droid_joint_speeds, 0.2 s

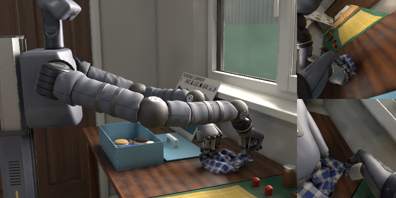R joints 72 28 -75 51 89 -50 -25, 723 -188 41, 1 1 -100, 76 65 1, 0, tips 13 35 125, 23 46 124, 7 48 126, -10 43 56, -22 42 51. L joints 66 -1 -69 58 73 -59 -25, 586 -144 40, 0 -1 -100, -26 96 -1, 0, tips 16 -32 123, 22 -45 124, 5 -42 123, -10 -43 56, -22 -42 51. Torso joints 613. Base. Camera 214 -1391 508, 13 97 -19, 99 -13 -3

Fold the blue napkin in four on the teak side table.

[0.00, -0.02, 0.01, -0.04, 0.01, 0.00, -0.03, 1.00, 0.000, 0.000, 0.000, 0.000, 0.000, 0.000, 0.000, 0.000, 0.000, 0.000, 0.000, 0.000, 0.000, 0.000, 0.000, 0.00, -0.01, 0.00, -0.03, 0.01, 0.00, -0.02, 1.00, -0.002, -0.005, -0.003, 0.000, 0.000, 0.000, 0.000, 0.000, 0.000, 0.000, 0.000, 0.000, 0.000, 0.000, 0.000, 0.000, 0.000, 0.000, 0.00]
